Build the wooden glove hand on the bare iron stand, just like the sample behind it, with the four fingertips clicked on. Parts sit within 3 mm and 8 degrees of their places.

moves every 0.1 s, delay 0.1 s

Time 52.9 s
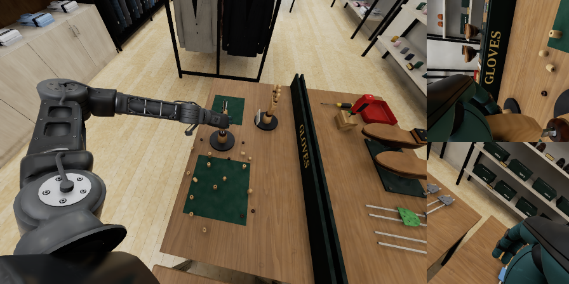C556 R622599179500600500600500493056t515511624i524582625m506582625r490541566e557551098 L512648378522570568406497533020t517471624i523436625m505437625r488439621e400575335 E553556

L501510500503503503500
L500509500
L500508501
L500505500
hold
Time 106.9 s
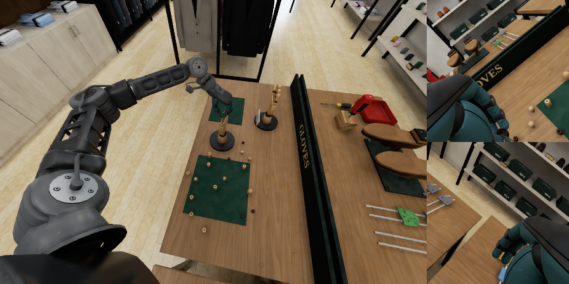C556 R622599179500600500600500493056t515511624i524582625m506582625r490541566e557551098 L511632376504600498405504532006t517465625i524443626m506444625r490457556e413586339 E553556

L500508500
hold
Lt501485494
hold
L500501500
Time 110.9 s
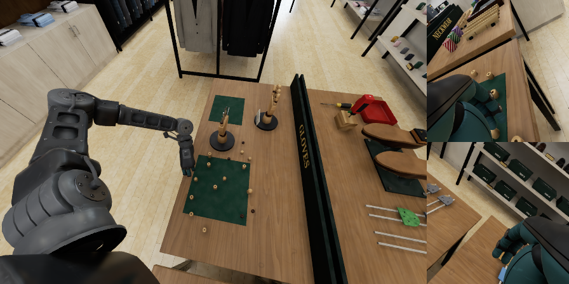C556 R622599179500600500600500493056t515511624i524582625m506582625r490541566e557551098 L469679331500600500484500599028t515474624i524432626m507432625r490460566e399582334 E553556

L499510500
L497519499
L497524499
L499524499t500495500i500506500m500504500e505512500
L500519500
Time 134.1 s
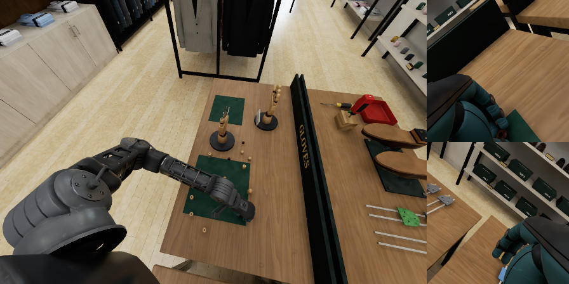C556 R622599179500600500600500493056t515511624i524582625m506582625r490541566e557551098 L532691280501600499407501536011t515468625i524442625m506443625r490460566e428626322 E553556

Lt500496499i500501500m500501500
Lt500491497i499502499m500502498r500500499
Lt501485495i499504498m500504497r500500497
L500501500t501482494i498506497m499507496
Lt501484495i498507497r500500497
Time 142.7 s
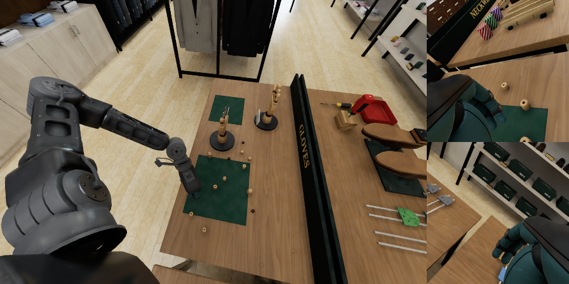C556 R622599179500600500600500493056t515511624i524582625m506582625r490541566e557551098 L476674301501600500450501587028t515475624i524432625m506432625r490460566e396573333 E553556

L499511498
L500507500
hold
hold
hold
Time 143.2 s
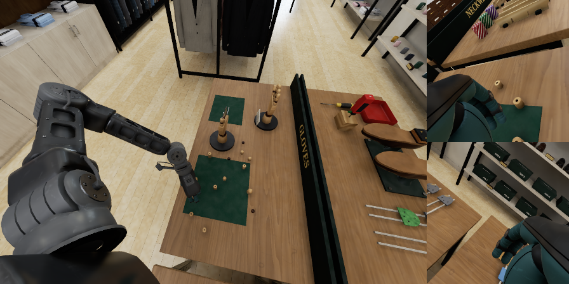C556 R622599179500600500600500493056t515511624i524582625m506582625r490541566e557551098 L476679300500600500451500587028t515475624i524432625m506432625r490460566e396577333 E553556

L499510500
L498520499
L498525498
L498524499t500496500i500504500m500504500
L499519500
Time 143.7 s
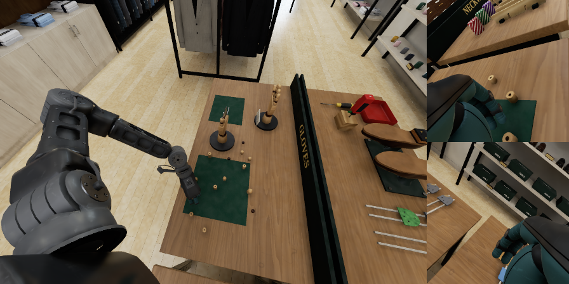C556 R622599179500600500600500493056t515511624i524582625m506582625r490541566e557551098 L475686300500600500451501587028t515475624i524432625m506432625r490460566e397582332 E553556

L500513500i500504500m500504500
L500506500t500497500i500504500m500504500
Lt500497500i500504500m500504500
L500500501i500504500m500504500
Lt499497500i500505500m500504500
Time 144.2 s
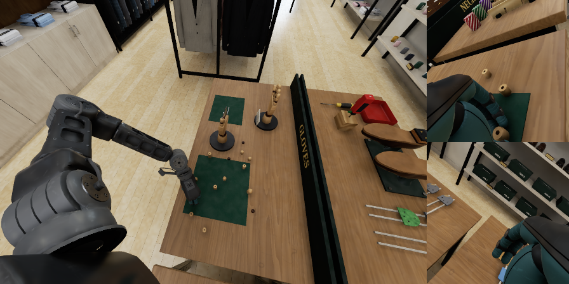C556 R622599179500600500600500493056t515511624i524582625m506582625r490541566e557551098 L475691300500600500451500587015t516469624i524439625m506439625r490460566e398587332 E553556

Lt499497500i500505500m500505500
Lt500501500i499505500m499500500
Lt500498499i499501499m500501499
Lt501491497i499503498m500503498r500500498
Lt502486496i499503498m500506497r500500497
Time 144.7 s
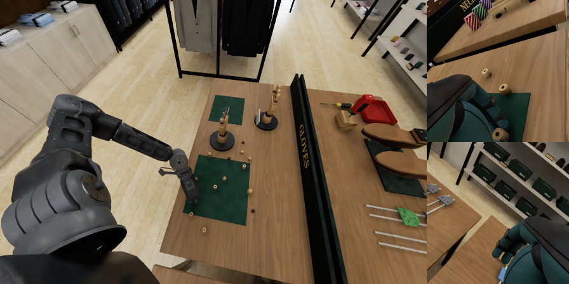C556 R622599179500600500600500493056t515511624i524582625m506582625r490541566e557551098 L475691300500600500451500587012t515469624i524443625m506441625r490460566e398587332 E553556

Lt501488497i499504499m500505498r500500497
L500499500i499505499m500506498r500500497
L501490500i499506498r500500497
L504478502500498500500r500500497
L512467508500495500500t501489497r500500497
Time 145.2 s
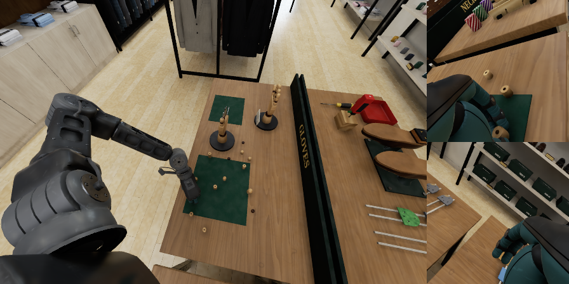C556 R622599179500600500600500493056t515511624i524582625m506582625r490541566e557551098 L475688300500600500451500587009t515466624i524443625m507442625r490460561e398586332 E553556

L520461514500492500500m499506497r500499497
L528458519500490500500t501488496
L532458523500488500500i498506498r500499498
L533460528500486499500t501488496r500499498
L532462531499485499500t501488496
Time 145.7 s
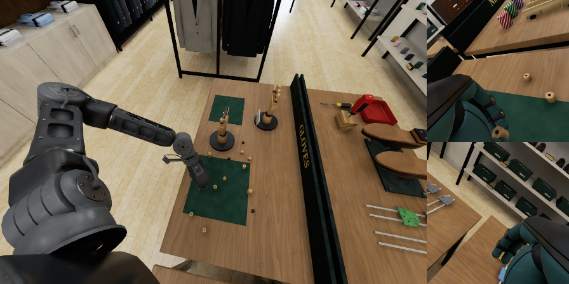C556 R622599179500600500600500493056t515511624i524582625m506582625r490541566e557551098 L488668309500600500437500578009t515466624i524443625m506442625r490459557e397577333 E553556

L531463535499485499500i499507497r500499499
L530464537500485499500
L527464538500484499500t501487496i499508497m500506497r500499500
L525465540500483499500
L522466543500484499500t501486495m500507497
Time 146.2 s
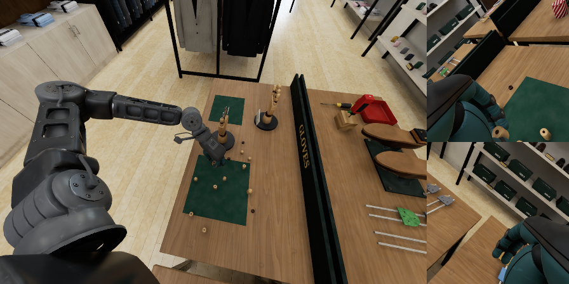C556 R622599179500600500600500493056t515511624i524582625m506582625r490541566e557551098 L503650327502600500418501558008t515466624i524443625m506442624r490457556e399576334 E553556

L520467544500484499500
L517468546500484499500e507502504
L515469547500484499500
L511470549500485499500
L508472550500486499500
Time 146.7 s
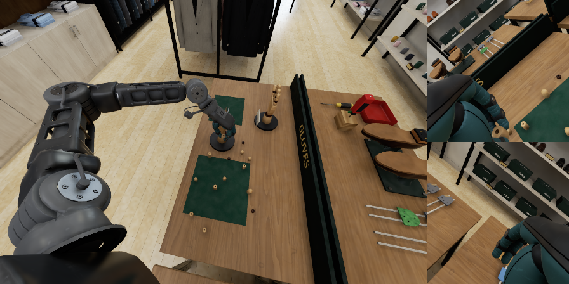C556 R622599179500600500600500493056t515511624i524582625m506582625r490541566e557551098 L512633351503600500405503532008t515465623i525443625m506442625r490457556e403579336 E553556

L504473551500487499500
L502476551500488499500
L499483546500491500500
L497491537501493500500
L497500523501496500500
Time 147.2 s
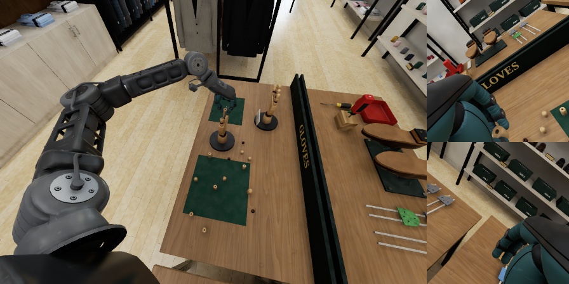C556 R622599179500600500600500493056t515511624i524582625m506582625r490541566e557551098 L513622375504600500401504513008t515465623i525443625m506442625r490457556e409583339 E553556

L498507511
L499510503
L500510500
L500506500
hold
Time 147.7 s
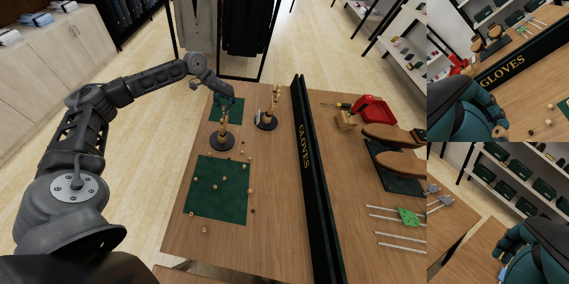C556 R622599179500600500600500493056t515511624i524582625m506582625r490541566e557551098 L513625380504600501401504510008t515465623i525443625m506442625r490457556e411584339 E553556

hold
L500504501499501500500
L500507502498503499500
L500510502498504499500
L500511501498503499500
L501513500
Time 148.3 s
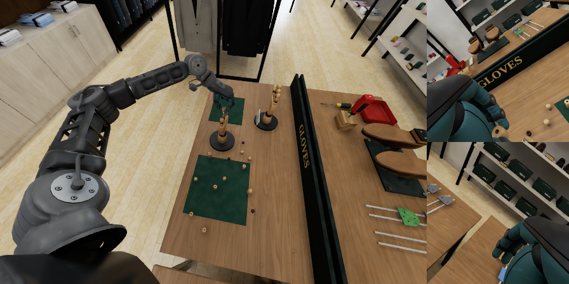C556 R622599179500600500600500493056t515511624i524582625m506582625r490541566e557551098 L513628381505600499401505513008t515465623i525443625m506442625r490457556e412586339 E553556

L501512500
L500507500
hold
hold
hold
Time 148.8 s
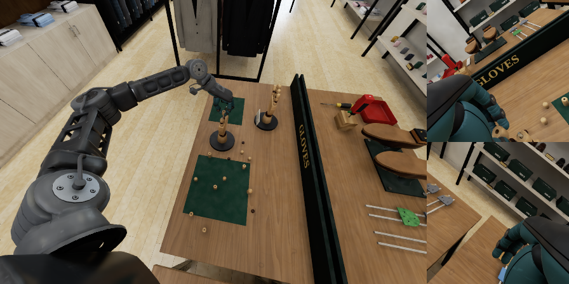C556 R622599179500600500600500493056t515511624i524582625m506582625r490541566e557551098 L513632381506600498401506514008t515465623i525443625m506442625r490457556e413587339 E553556

L500510500t501490497i498506498m500505498
L500519500t500497499i499502499m500502499
L500517500t500501500i500499500m500499500
L500506500t500503500i500497500m500497500
Lt500504500i500495500m500495500
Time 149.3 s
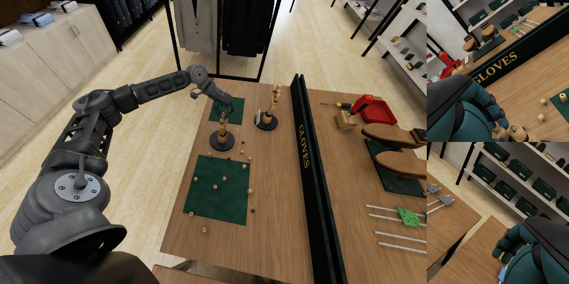C556 R622599179500600500600500493056t515511624i524582625m506582625r490541566e557551098 L513637381506600498401506515011t515467624i525442625m506441625r490457556e413589339 E553556

Lt500508500i500490500m500491500r500502504
Lt500505500i500492500r500501505
Lm500496500r500501505
Lt500500501r500501506
L500491500t500500501
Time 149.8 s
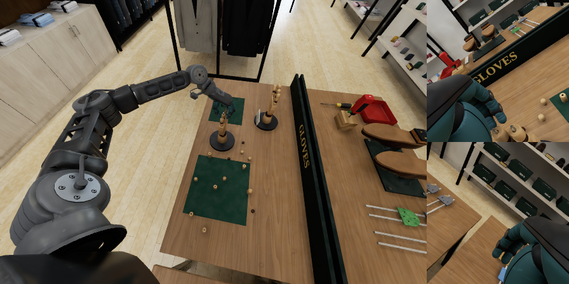C556 R622599179500600500600500493056t515511624i524582625m506582625r490541566e557551098 L513637381506600498401506515027t515474624i524432625m506432625r490458561e413589339 E553556

L499479499i499500500r500501504
L493474491500502501500
L485478480500503501500
L478498470500505501500
L475522466501506501500
